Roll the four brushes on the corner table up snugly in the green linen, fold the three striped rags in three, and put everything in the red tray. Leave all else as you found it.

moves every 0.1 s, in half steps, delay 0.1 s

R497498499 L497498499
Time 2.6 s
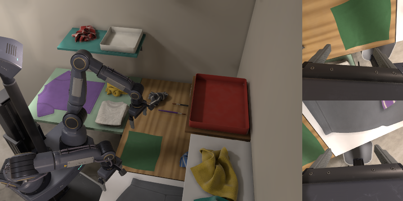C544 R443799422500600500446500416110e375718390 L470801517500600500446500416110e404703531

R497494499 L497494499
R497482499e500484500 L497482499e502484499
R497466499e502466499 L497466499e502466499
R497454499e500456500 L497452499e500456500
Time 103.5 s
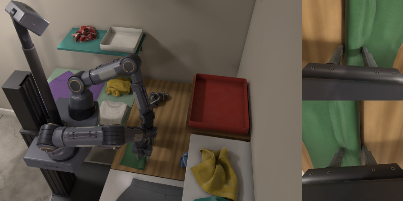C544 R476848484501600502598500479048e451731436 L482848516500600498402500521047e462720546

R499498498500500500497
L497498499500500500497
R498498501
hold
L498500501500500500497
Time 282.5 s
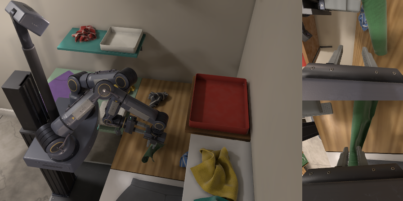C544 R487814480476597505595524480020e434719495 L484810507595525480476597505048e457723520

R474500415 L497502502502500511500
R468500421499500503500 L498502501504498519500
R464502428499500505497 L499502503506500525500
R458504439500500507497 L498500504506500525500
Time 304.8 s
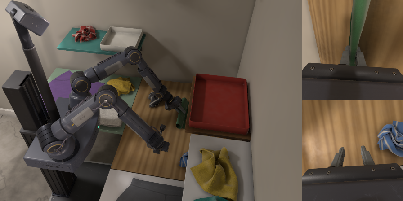C544 R502819483514588545596500471041e440713476 L542846575567573486428568515013e460737589

L499496498
L501494497500500500509
hold
L499496498500500500503
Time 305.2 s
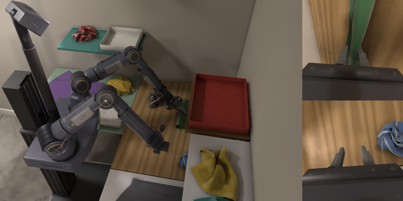C544 R502819483514588545596500471041e440713476 L542845575566573486428568515023e460737590

L501494497
L499494498502498499503
L496494500
L490496499
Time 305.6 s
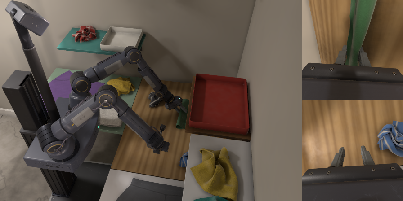C544 R502819483514588545596500471041e440713476 L542845575567573486428568515027e460736589

L488496503
L487496501500500500504
L488496500
L488496500
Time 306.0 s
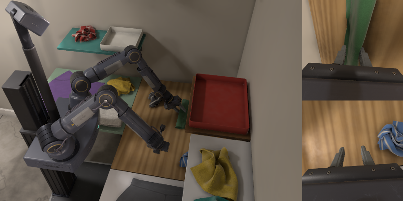C544 R502819483514588545596500471041e440713476 L540844575567573487428568515031e460735588

L487496501
L484496500
L484496500499502503500
L487496501499502503503
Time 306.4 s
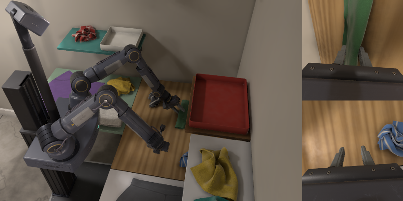C544 R502819483514588545596500471041e440713476 L538844576567573486428568515031e460733588

L486498504501500502500
L486498499501500502504
L486498499502500503500
L485496502500500504506
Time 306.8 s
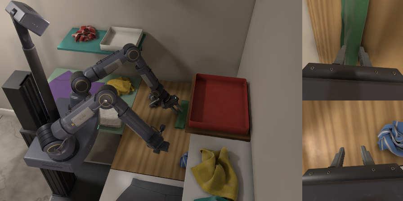C544 R502819483514588545596500471041e440713476 L535844576565574486427567516031e459732589

L485490502500500504500
L485484502501500506500
L486480499501500506500
L484480500502500508500
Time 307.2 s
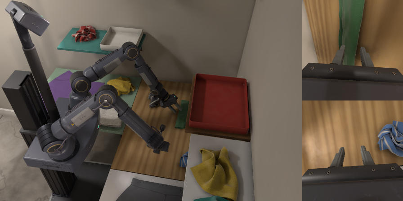C544 R502819484514588545596500471041e440713476 L533843577562577487425564516037e457729590

L484480500502500508500
L485480502502500508503
L487474501503500512500
L490466499504500519500
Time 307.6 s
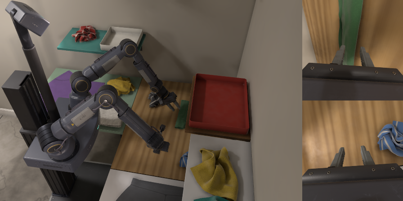C544 R502819483514588545596500471041e440713476 L530839577558581488421559517037e454725591

L491460501504500521500
L491460501504500521500
L491462501505500520500
L492464498505500520500
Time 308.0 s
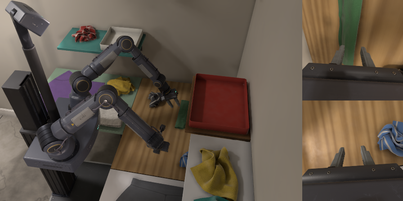C544 R502819483514588545596500471041e440713476 L528831578546588490413547518040e449722597

L495476499503500512500
L496490498500500504500
hold
hold
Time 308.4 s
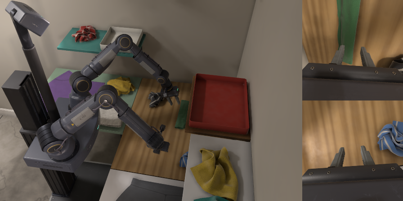C544 R502819483514588545596500471041e440713476 L527827578537593492409538519040e448720597

L510512497502500508506
L520524495504500519513
L525532492505500523500
L524528493505500520519
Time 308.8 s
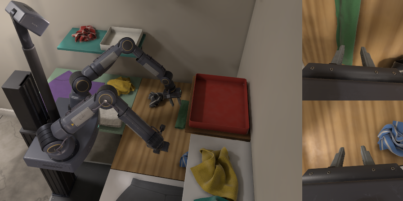C544 R502819483514588545596500471041e440713476 L530830577528596494406529520040e452725596

L522528494505500520500
L521526492505500520500
L515526493505500516500
L510522497503500510500
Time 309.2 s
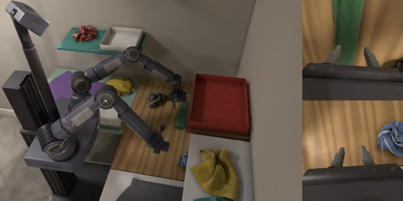C544 R502819483514588545596500471041e440713476 L535837576514599497403514521059e460736590

L506518499501500506500
L507518496501500506500
L507520496502500508500
L505520497502500508500
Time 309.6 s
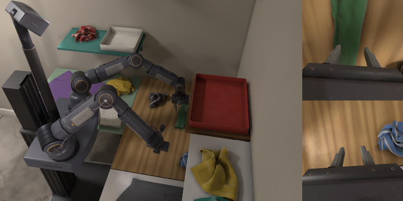C544 R502819483514588545596500471041e440713476 L537841576508600498402508521059e463744585

L502516499
L500514500
L497514499
L497514499
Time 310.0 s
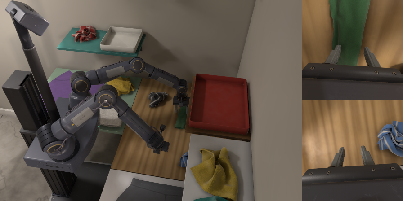C544 R502819483514588545596500471041e440713476 L538846575505600499402505521059e465750582

L497512499
L497512499
L497508499
L499502498500500500497
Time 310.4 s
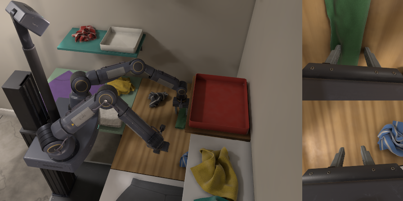C544 R502819483514588545596500471041e440713476 L538849576505600499402505521059e466752582

hold
L501500497
L503498498
hold
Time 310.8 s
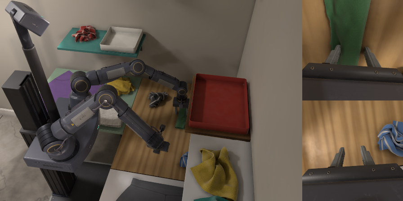C544 R502819483514588545596500471041e440713476 L538849576504600499402504521057e466753582

L502498496500500500494
L502498496500500500491
L502498496
L502498496501500497496
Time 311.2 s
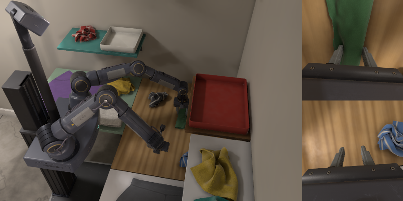C544 R502819483514588545596500471041e440713476 L539849575504600499402504521048e466754581

hold
L502498496500500500500
hold
hold
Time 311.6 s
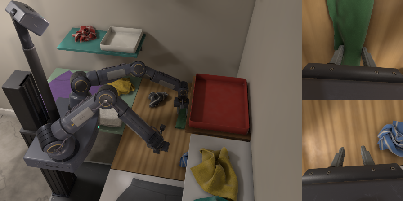C544 R502819483514588545596500471041e440713476 L540849575504600499402504521045e467755580

L497498499
hold
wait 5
R495498491498498501500
R491498482494498501500 L497500499501500502497
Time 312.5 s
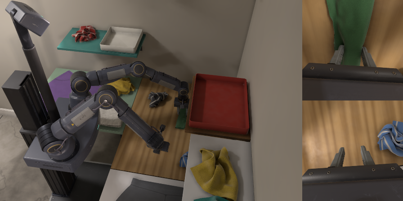C544 R502819483514588545596500471041e440713476 L540849575504600499402504521044e467755580

R488498477494498501500 L497500499502500503496
R484498474494498501497 L496502498501500502509
R483500473492498502500 L493500492
R482502471492496502495 L489500486
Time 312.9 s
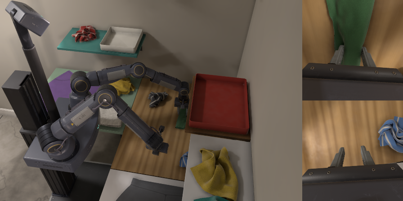C544 R500819479512590541596500472041e439712476 L540849575503600500402503521044e467756579

R479506469492496502500 L483502475
R479508466492498502500 L477502465
R480508470492498502500 L472502458499500503500
R482508474494496501500 L472502458e499486498
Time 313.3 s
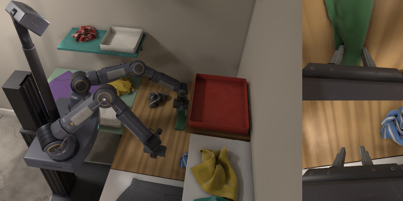C544 R496820473509593536597500475036e439712476 L537849571503600500402503521044e467752579

R485506479496498500500 L473500460e499484498
R487506478496498500497 L471500459e499482498
R486506481496498500500 L467500457
R487506482496498500500 L466500455
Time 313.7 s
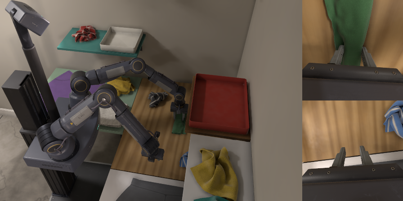C544 R493822468508594532597500476036e439711476 L532849563502600500402502521044e466748579

R489506481496498500500 L464500452
R489506481496500500496 L464500452
R488506484497500502500 L463500450
R490504487497498502500 L460500449
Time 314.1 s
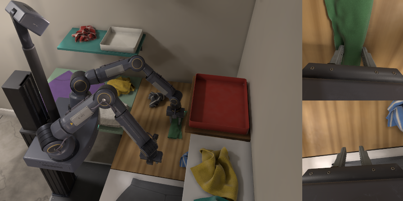C544 R491824464507595529597499477032e439712476 L525849554502600500402502521044e466742577

R490504487496498500500 L458500450
R491506489496498500500 L460500449
R492506491 L461500451
R495506491496500500497 L462500453
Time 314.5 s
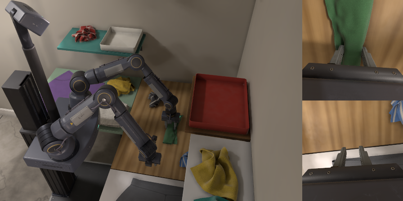C544 R489825462506596527598500479032e440712476 L517849543502600500402502520044e466737573

R494504494496500500500 L462500453
R495504496496498500500 L463500455
R495506496 L465500458
R495506499498500501500 L465500458
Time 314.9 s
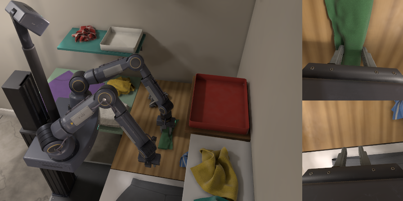C544 R488826461505597524598500479029e440713477 L510849534502600500402502520044e466733567

R496504500 L463500459
R497504499 L464500461
R497506499 L465500458
R497506499498500501497 L465500458
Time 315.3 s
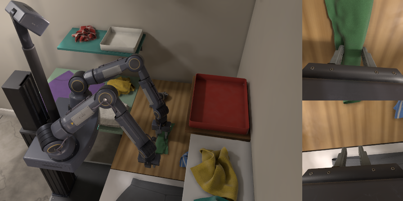C544 R488828461505597523598500479029e440714477 L503849525502600500402502520044e466730561

R496504500 L463500459
R496504500 L464500461
R496506500499500498500 L464500461
R497506499 L466500462
